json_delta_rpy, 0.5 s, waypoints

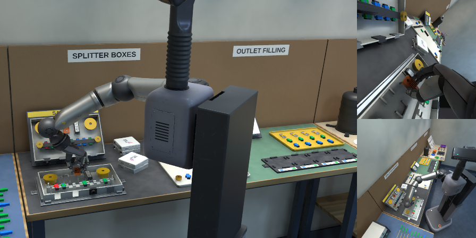R 487 -116 51, -1 0 -100, -67 -74 0, 18, tips 13 24 104, 20 54 105, 5 54 105, -8 36 47. Base. Camera -486 1125 857, 40 -85 -36, -89 -44 6

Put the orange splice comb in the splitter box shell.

{"arm": {"position": {"x": 1.3, "y": -0.9, "z": -10.4}, "rotation": {"roll": -0.1, "pitch": -0.2, "yaw": 0.5}, "grip": 0.03, "thumb": {"thumb_x": 0.9, "thumb_y": 12.1, "thumb_z": -3.3}, "index": {"index_x": -0.6, "index_y": -5.5, "index_z": -1.6}, "middle": {"middle_x": 0.4, "middle_y": -5.6, "middle_z": -2.3}, "ring": {"ring_x": 0.0, "ring_y": -0.4, "ring_z": 0.3}}, "base": {"forward": 0.0, "left": 0.1, "turn_left": 0.0}}
